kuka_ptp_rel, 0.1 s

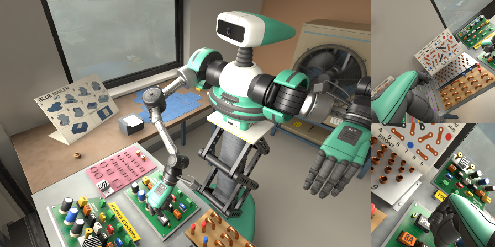R joints 75 13 -97 83 34 -69 84, 529 58 48, 1 1 -100, 100 1 1, 0, tips 21 44 80, 17 48 125, 6 44 74, -10 40 66, -22 39 60. L joints 112 116 -69 130 99 -88 16, 297 420 394, 0 -1 -100, -100 0 0, 96, tips 15 12 123, 21 -106 124, 4 -106 125, -13 -107 122, -28 -104 102. Torso joints 308. Base. Camera 775 449 783, -56 -60 -57, -73 69 0

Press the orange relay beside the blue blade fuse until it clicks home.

R: PTP_REL {A1 0.45, A2 -0.41, A3 -0.65, A4 2.52, A5 -0.13, A6 -2.07, A7 2.16}
L: PTP_REL {A1 0.02, A2 -0.14, A3 0.12, A4 -0.12, A5 0.04, A6 -0.12, A7 0.03}
SET_torso({t1 -0.8})
